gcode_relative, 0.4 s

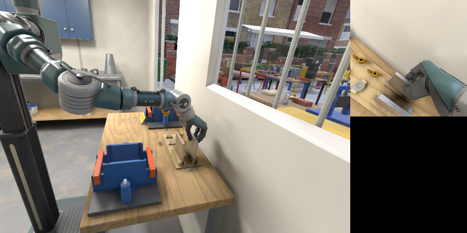R 701 -254 104, -3 10 -99, 99 15 -1, 4, tips 16 33 124, 22 53 126, 5 51 124, -12 49 121, -27 49 109. Base. Camera 437 -885 478, 24 89 -38, 97 -24 6

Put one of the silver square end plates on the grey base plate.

G91 G1 X-14.7 Y-4.1 Z94.5 A0.0 B-0.4 C0.0 S0.2
